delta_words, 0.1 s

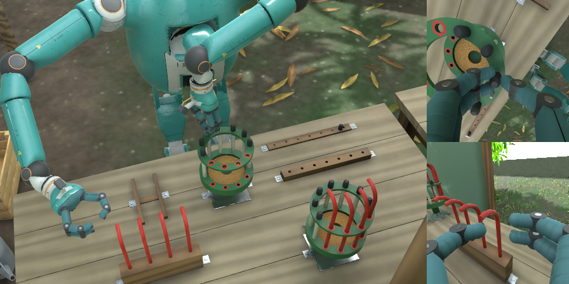R -321 1045 642, 79 10 -61, -61 0 -79, 26, tips 0 -22 130, 12 21 130, -12 21 130. L -56 1034 945, 4 100 -6, -65 7 76, 6, tips 0 11 145, 12 -11 147, -12 -12 146. Base. Camera 1273, -3 76 65, 100 4 0

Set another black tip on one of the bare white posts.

R right 0 close 1t500500500i500500500m500500500 L right 1 down 6 away 1 tipaway 0 close 6t500498500i500502499m500501499
